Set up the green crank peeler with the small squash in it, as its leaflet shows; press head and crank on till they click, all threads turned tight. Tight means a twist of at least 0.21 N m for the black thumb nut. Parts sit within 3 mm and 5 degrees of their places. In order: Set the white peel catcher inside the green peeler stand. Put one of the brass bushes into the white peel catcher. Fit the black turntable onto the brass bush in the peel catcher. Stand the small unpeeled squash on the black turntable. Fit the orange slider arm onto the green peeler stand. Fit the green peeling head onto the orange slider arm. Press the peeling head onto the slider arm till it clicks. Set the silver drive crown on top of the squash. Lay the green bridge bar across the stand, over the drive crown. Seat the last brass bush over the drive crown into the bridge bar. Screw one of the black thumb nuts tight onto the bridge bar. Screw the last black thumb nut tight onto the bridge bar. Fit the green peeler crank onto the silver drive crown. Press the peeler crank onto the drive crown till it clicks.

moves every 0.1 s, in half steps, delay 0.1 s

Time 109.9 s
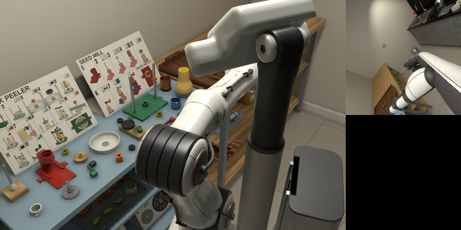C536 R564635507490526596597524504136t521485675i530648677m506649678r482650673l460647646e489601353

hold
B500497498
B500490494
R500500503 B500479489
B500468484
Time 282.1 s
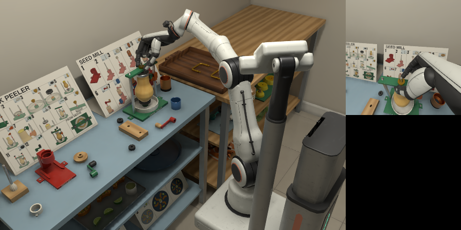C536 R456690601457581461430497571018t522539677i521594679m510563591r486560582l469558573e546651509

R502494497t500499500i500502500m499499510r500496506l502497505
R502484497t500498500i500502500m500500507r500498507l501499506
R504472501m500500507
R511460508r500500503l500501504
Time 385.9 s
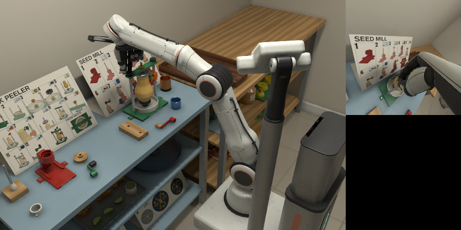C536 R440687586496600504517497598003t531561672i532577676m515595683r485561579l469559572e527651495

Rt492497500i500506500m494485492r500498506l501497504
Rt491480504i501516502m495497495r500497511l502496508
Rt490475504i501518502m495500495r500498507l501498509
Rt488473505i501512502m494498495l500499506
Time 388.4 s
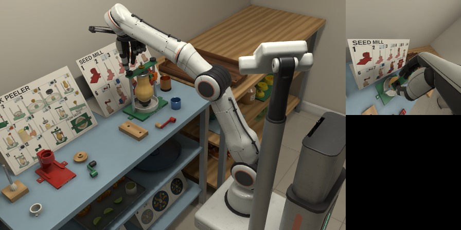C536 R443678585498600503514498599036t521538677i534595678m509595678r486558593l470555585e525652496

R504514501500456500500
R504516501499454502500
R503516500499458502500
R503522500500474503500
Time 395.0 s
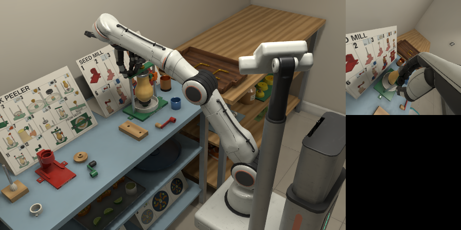C536 R443687585499600503551498586038t521537676i534597678m508594677r486558586l469558578e514659501

Ri500498500r500498505l501499503
Rl501500502
Rm501501501r500499504l501500502
Rr500500503
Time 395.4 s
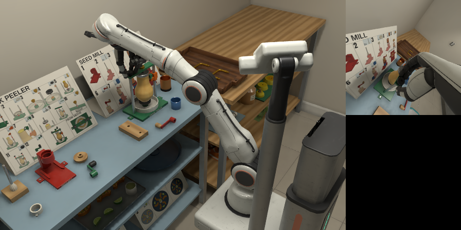C536 R443687585499600503551498586037t521537676i534595678m508595678r486556591l470556583e514659501

R503496500r500501502l500500502
R503488500r500501502
R503476500
R505460496
R512452491
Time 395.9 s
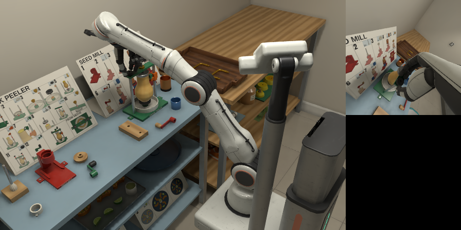C536 R443685585499600503551498586037t521537676i534595678m509595678r486557594l469556585e513660502

R524464478498500499500
R534480468
R532492471
R524498481
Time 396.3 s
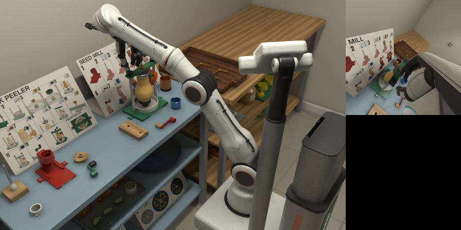C536 R448677581499600502551499586037t521537676i534595678m509596678r486557594l469556585e516658500

R513502490
hold
R504498498
hold
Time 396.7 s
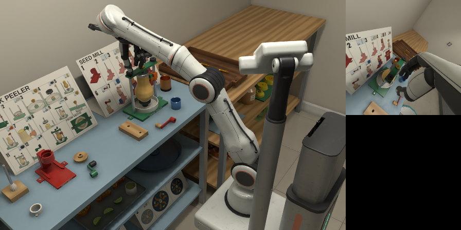C536 R450677578499600502551499586037t521537676i534595678m509596678r486557594l469556585e520655497

hold
Rt500495502i499508502m499495496
Rt500479504i496525504m498477480
Rt500462502i493538502m498470456
Rt501456497i494542496m500474442
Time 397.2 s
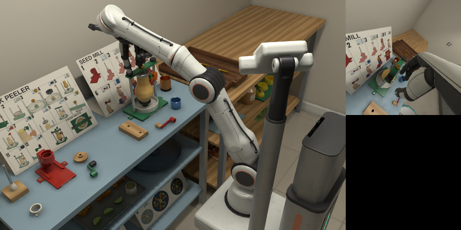C536 R451677578499600502551499586051t521524679i532613681m508579665r486557594l469556585e520655497

Rt501467495i492528494m501489452
Ri494515496m502497477
Rm501499492
Rm500501495
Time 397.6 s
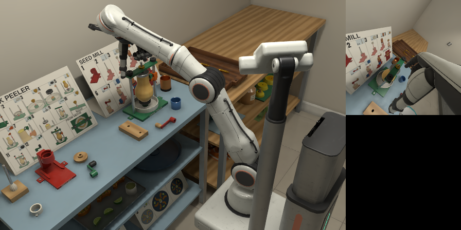C536 R451677578499600502551499586099t522485675i522649676m509561610r486557594l469556585e520655497

Rm500501496
R502500494500498500500t500511502i500488502
R500504483502494501500t500516502
R498510466502486501500t499516501i499488501
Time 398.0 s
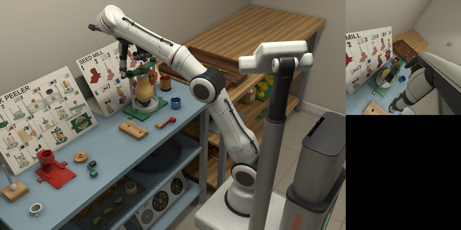C536 R450678577499600502550498586090t522490676i522641678m509562606r486557594l469556585e520654497

R497516445500478503500t499511500i499490500
R495524426500472503500t500510500i500488500
R495528414502468504500t500512500i500488500
R492530411502466504500t500512500i500488500
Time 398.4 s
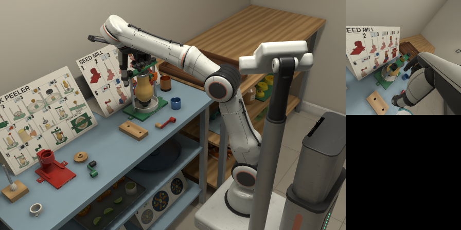C536 R449683562497600503531498595063t522509677i521625678m509562606r486557594l469556585e536646484

R490532410499464504500t500510500i500488500
R486536412499462504500t500509500i500488500
R481540416499462504500t500509500i500488500
R475544424498464503500t500509500i500488500
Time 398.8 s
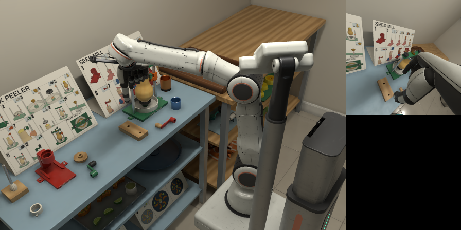C536 R446691545495600503507498600046t521520677i521611678m509562606r486557594l469556585e547643478

R469550429498462503500t500509500i500488500
R464554435498462506500t500510500i500488500
R459556441498464506500t500510500i500494500
R454560445496464505500t500505500i500498500
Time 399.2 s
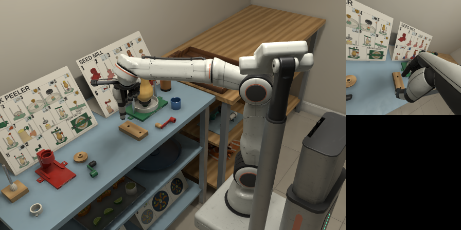C536 R438703529493600500478498598027t521531677i521597678m509562606r486557594l469556585e555642474

R450564450496464505500t501508498i501490498m500500498r500500499l501500499
R446566452498462506500t500501500i500497500m499500500r499500500l501500500
R445566453498462506500t500505499i500495499m499500500
R447564455496464505500t501516496i502486496m500500497r500500497l500500497
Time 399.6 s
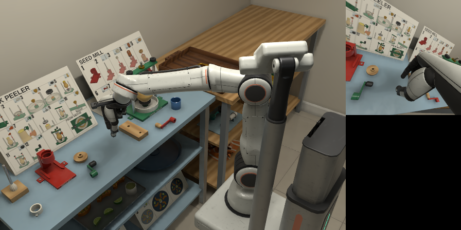C536 R426717518491600497452499588018t522538676i522591678m509562605r486557593l470556584e554642474

R449560459496466505500t499500500i499501500m500500501r501500500l500499500
R457550465498472506500t500506499i500494499m500500499r500500498l500500499
R471534476499482504500t499492503i498510503m500500502r500500502l500500502
R486518489499490504500i499506501m500500501
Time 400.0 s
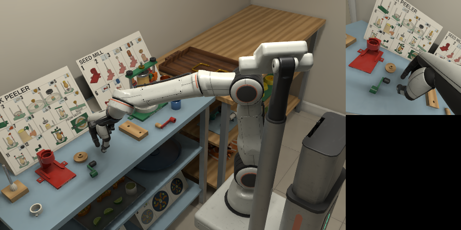C536 R416730508491599493433499574008t522545675i523586677m509562604r486557592l470556583e548643475

R494504498t500495501
Ri500503500m499500501
Rm499500500
hold
hold
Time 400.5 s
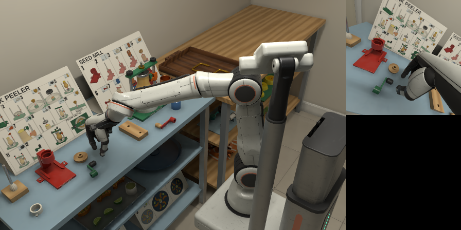C536 R414731507490599493431498572016t521540676i522593678m508562606r486557594l469556585e546643475

Ri500501500
R502498504
Rm499500500
Ri500501500
hold
Ri500501500m499500500
R500500500i500501500m498500500
R496506495500498500500i501501500
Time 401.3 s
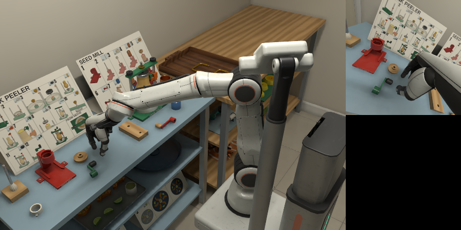C536 R414731508490599493431498572017t521540676i523593678m507562606r486557594l469556585e546643476

R488514489
R479524482500498500500i501501500m499500499
R474534475500496500500m498500499
R478536479
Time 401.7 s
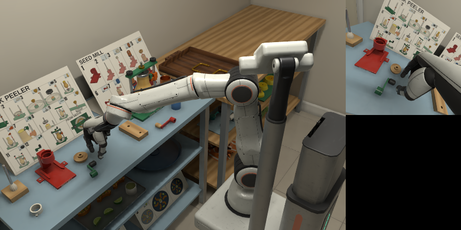C536 R411734505490599492430498571017t521540676i525593678m506562606r486557594l469556585e543644476

R488532489t500501500i500502500m499499500
R495526494t500504500i500499500
R499522494i500500501m499500500
R500512497t500504500
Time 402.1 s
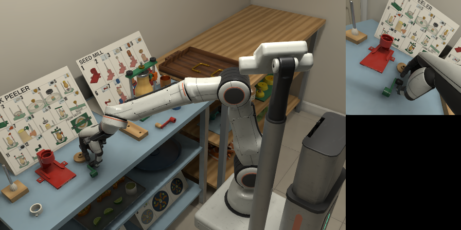C536 R408742502491599492429499571015t522541676i526593678m505562606r486557594l469556585e538645476

Rt500503500i501499500
Rt500503500i501497499m498500500
Rt500503500
Rt500503500i500499500
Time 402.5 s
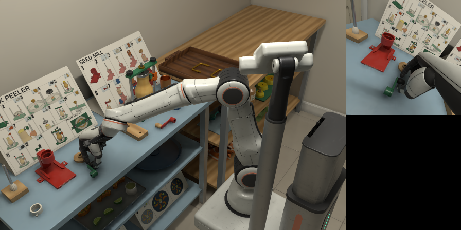C536 R407744502490599492429498570010t522545676i528592678m504562605r486557594l469556585e537645476

Rt500503500
Rt499503500i500501500m498500500
Rt500504500i501500500
hold
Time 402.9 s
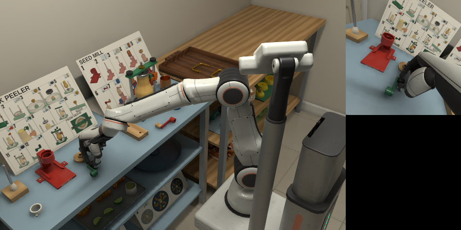C536 R407744502490599492429498571007t522549676i529591678m503562605r486557594l469556585e537645476

Rt500504500i498501500m500500501
Rt500499500i497505500m502500500
Rt500503499i496500499m503500499r500500499l501500499
Rt500507497i497495498m503500496r500500496l501500496
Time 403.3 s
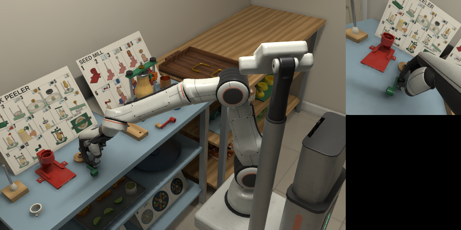C536 R407744502490599492429498571005t522551677i529593678m503561605r486557594l469556585e537645476

Rt501510497i498491498m502499495r500500496
Rm502500495r500500496l501501496
Ri499492498m502500495r500500496l501501496
R502494501i499493498m502500496r500500496
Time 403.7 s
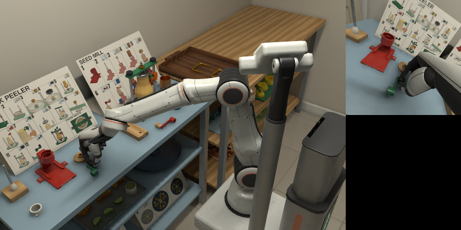C536 R407744502490599492429498571001t521554675i526592677m506561600r486557590l470556581e537645476

R504484501i499493498m501500496r500501496l500501497
R505470504501500498500i499493498m501500496r500501496l500501497
R508458516506498495500m501500496r499501496l500501497
R513448532513498490500m501501496r499501496l500501497
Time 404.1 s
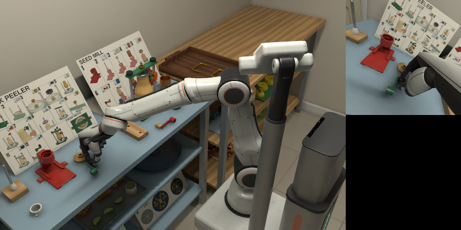C536 R408741502491599493429499571002t521554676i524592677m508561595r486558585l470558576e538645476

R520442550521498486500
R523436565526496482500t500508497m500502498r500502498l500501498
R527434570527494480500
R527434573528494479500t500508498m500502498r500502499
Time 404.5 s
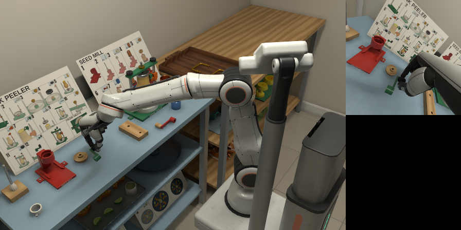C536 R412727515502600509427495568002t521554675i523592677m509563590r486559581l469559573e540644476

R527436573530496480500
R526436572530496480500r499502499
R527434573531496478500
R527436573531496478500
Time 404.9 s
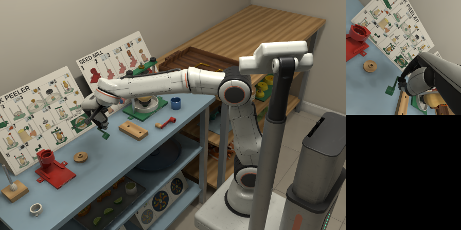C536 R418714530514595528424492565003t520554676i523592677m509564589r486560580l469559573e539644477

R527438573530496480500
R528436576530494480500
R529438574530494480500
R529438574531496478500t500508497i501492498
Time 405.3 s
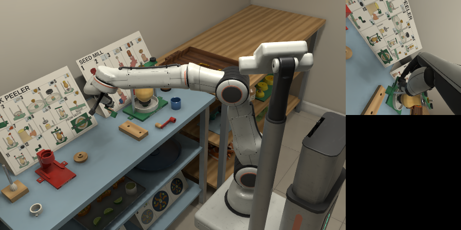C536 R424700547526584548420491560003t520554676i523592677m509564589r485561580l469559573e538645478

R527440573530496480500
R529438574530496480500
R530438573530496480500
R530440573530496480500
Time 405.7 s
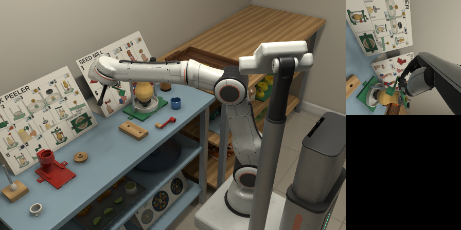C536 R431684566537564567417491554003t520554675i523592677m509564589r485561580l469559573e537645480

R529444574532494481500
R531446578533494480500
R533452580533494480500t499508498
R533464580533494482500
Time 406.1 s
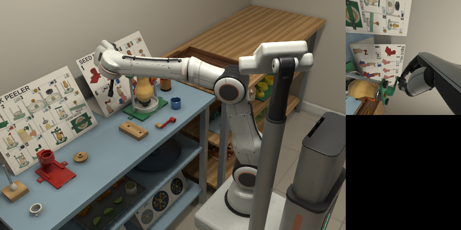C536 R437672582542544580414492550003t520554675i523592677m509564589r485561580l469559573e538645481

R532478577534494485500
R531498568530492487500
R523518550523494490500
R514530531515496494500
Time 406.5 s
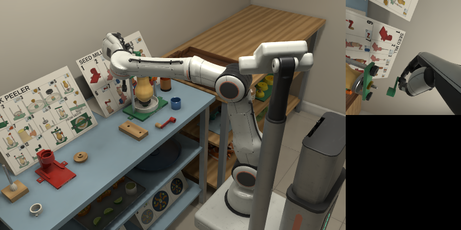C536 R443666599542519589411491544003t518554676i523592677m509564589r485561580l469559573e540645483

R506532512
R505524504503498500500
R503512500
hold
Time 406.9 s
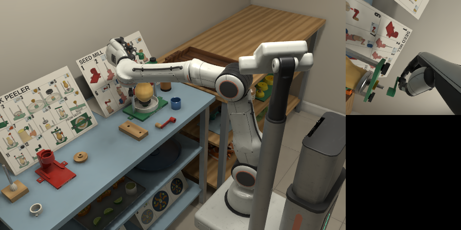C536 R445672603540512591409491541003t518554676i523592677m509564589r485561580l469559573e540645484

hold
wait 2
R502500497
hold
hold
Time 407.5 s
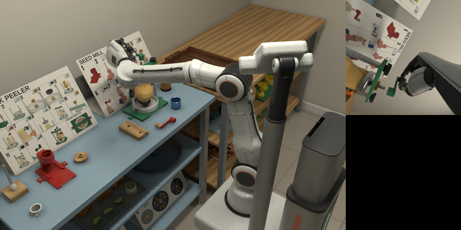C536 R445673603540512591409491541003t518554676i523592677m509564589r485561580l469559573e540645484

hold
R503496500500502503500
R500496500501502506500
R500496500501500506500
hold
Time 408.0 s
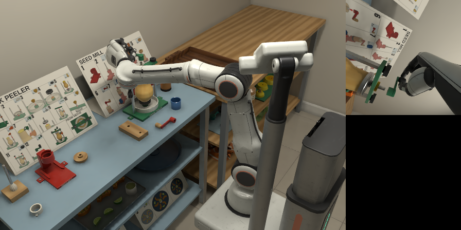C536 R444672603541512591410489542003t518554676i523592677m509564589r485561580l469559573e539645484

hold
hold
R503502500502500501500
R503506500502500504500
R503512500
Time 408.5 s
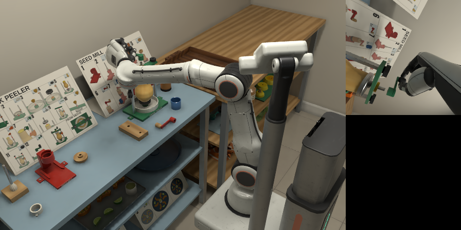C536 R444673603540512591410487541003t518554676i523592677m509564589r485561580l469559573e539645484

R503514500
R503516500
R503514500
R503512500
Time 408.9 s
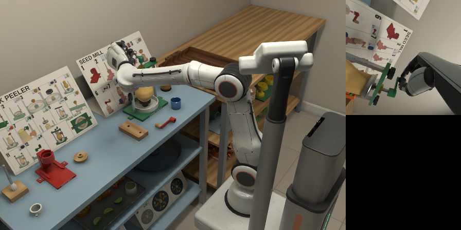C536 R444676603540513591410486541003t517554676i523592677m509564589r485561580l469559573e539645484

R503510500
hold
hold
Rt506507498i500491498
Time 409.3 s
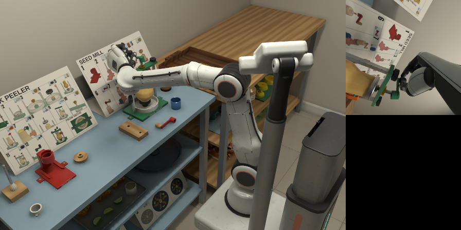C536 R444678603540512591410486541002t514555675i523592677m509564589r485561580l469559573e538645484

hold
Rt504505499i500493499
Rt501502500i500498500
Rt500499500i501500500
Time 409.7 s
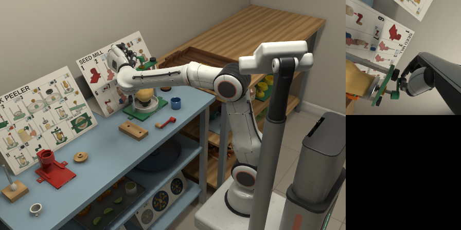C536 R444678603540513591410486541002t515555675i523592678m509564589r485561580l469559573e538645484

Rt500499500i501501500
Rt500498500i500502499
Rt500497500i500502500
Rt502493500i500505500m500499503r500499502l500499502
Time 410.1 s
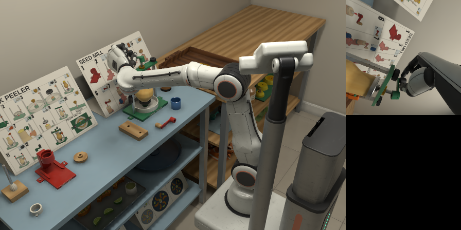C536 R444678603540513591410486542005t514553675i523594678m509564589r485561580l469559573e538645484

Rt504487501i499506501m500499508r500500505l500500504
Rt505488501m500499508r500497508l501497507
Rt504491501i498501500m500500509r500499504l501499504
Rt503494501i499501500m500499508r501496506l501498506
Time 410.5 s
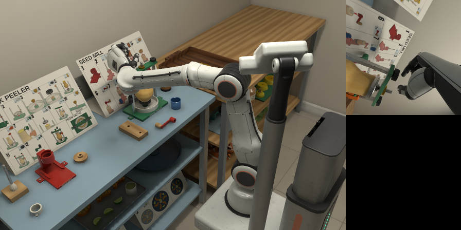C536 R444678603540513591410486541020t518540676i522600678m509563596r486559586l469557578e539645484

R503488500i499499500m500498506r500497505l501498504
R503474500t501498500i500498500m500499505r500499506l501498504
R504456498i500496500r500500503l501500502
R503446500r500501502l501500502
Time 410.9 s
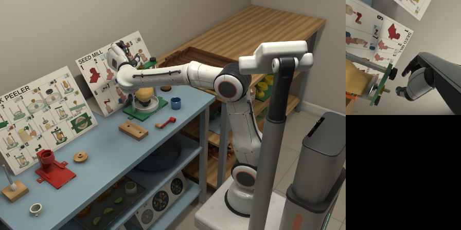C536 R444675603540512591410486542024t521536677i521600678m509561604r486556592l470555583e539645484

R503452500t501500500
R503468500l500500501
R503484500
hold
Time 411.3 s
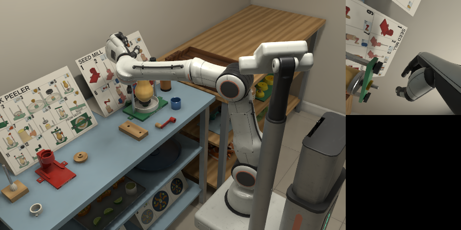C536 R445666603540513591410486542023t521536677i522597678m509561605r486557594l470555585e540645483

hold
hold
R503496500493500502500t500505500i500494500
R503494500485500506500
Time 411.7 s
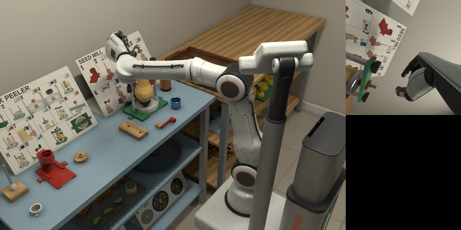C536 R445666603540513591410486542023t521536677i522597678m509561605r486557594l470555585e540645483

R506492499478500509500t500505500i500494500
R506494499474500511500t500505500i500494500
R504492501472500514500t500504500i500494500
R504492501472500514500t500504500i501494500
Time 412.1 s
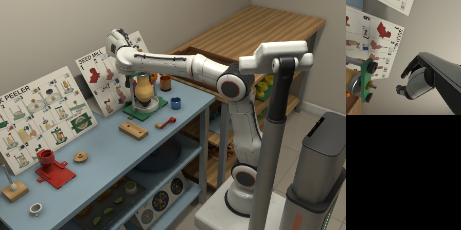C536 R445666603539528588411488544013t522542677i522591678m509562605r486557594l470555585e541644483

R506492502470498513500t500504500i501494500
R503492502470498513500t500505500i501494500
R505492504472500514500t499505500i500494500
R505494504469500514500t499505500i500494500
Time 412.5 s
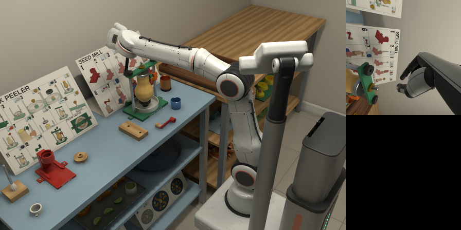C536 R445666603535550579412489546004t522547677i523583679m509562605r486557594l470555585e541645485

R506494502469500514500t500505500i501494500
R506492502469498514500t500505500i501494500
R508494503469498514500t500505500
R509494504466500515500t500505500
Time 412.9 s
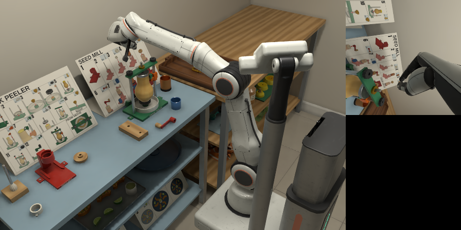C536 R445666603529570565413491548000t521553677i524576679m509562605r486557594l470555585e538646489

R509496504466500515500t500505500
R509496504466498515500t501512496i502487496m500500498r500500499l501500499
R513498502466498515500t501515494i502484494m500499495r500500496l501501496
R519500502466496515500t501506498i501493498l502501496
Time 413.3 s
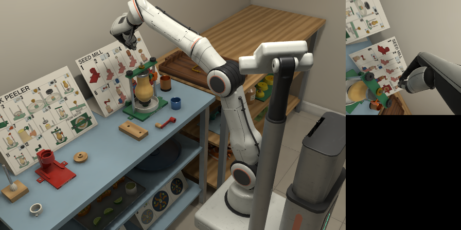C536 R446666603520587545413495549000t521557677i524574679m509562605r486557593l470555585e535649496

R530506497470494510500t500502499i500498499m500500495r500500496l501501496
R539510492479494504500t501503499i501497499m500500495r500500496l500500497
R532512487499494494500t500502499i500498499m500501497r500501497l500501497
R524510485518494486500t500503499i500502500m500501501r499501500l500500501
